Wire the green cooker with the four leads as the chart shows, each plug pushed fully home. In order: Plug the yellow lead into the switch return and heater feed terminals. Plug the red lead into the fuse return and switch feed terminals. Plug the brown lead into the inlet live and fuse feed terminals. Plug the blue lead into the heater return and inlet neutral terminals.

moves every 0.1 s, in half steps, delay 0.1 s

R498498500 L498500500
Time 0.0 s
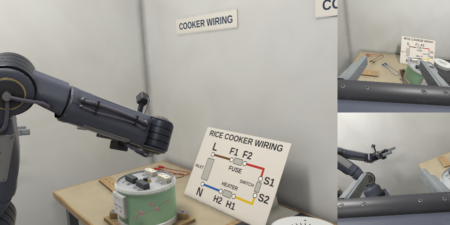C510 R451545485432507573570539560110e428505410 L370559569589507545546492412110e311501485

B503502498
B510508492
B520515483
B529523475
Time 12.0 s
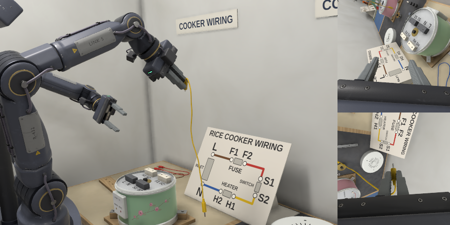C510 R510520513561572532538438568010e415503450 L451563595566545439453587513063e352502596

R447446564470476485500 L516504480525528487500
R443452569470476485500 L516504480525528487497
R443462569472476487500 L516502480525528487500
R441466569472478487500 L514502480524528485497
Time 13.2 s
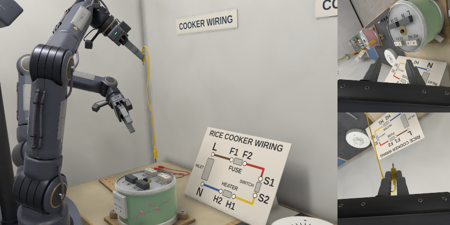C510 R479500552568571519482491598010e428500476 L462566584542562434507571570050e365505608

R489496509 L516504480520530484500
L516504482520528484500
R498498496500500500500 L516504480520528482500
L516504480520530482500
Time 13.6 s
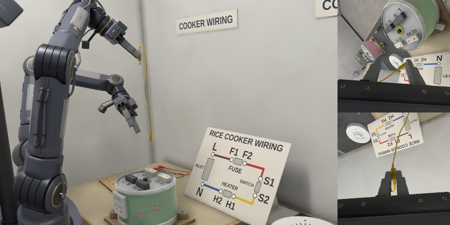C510 R476500556568571517476500597010e428500479 L466567580535568435530558576050e370506611

L516504482518530484500
L516504482518530484500e528512517
L516506482518530482500
L516506482520530482500
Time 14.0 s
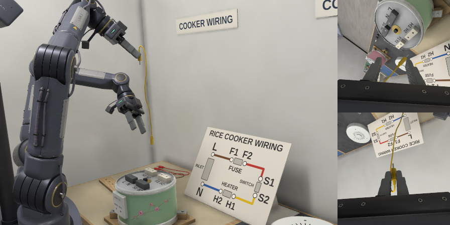C510 R476500555568571517476500597010e428500480 L469568577530572438553542574050e376508613

L516506480518530482500
L516506480518530482500
L514508484518530482500
L514508482518530482500
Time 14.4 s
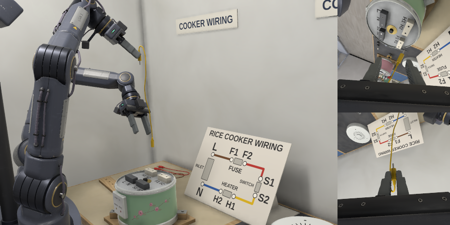C510 R476500555568571517476500597010e428500479 L473570573526577441572525564050e381510615

L512508485518530482500
L509508487516530482500
L505508491512524485500
L503506492511518489500
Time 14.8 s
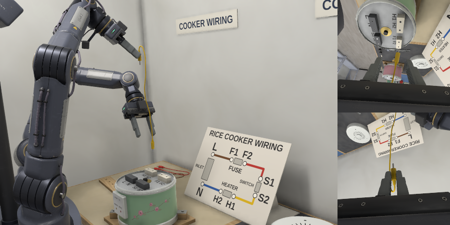C510 R476500555568571517476500597010e428500479 L476572570524581446587507549050e386511616

L499504494507510493500
hold
hold
hold
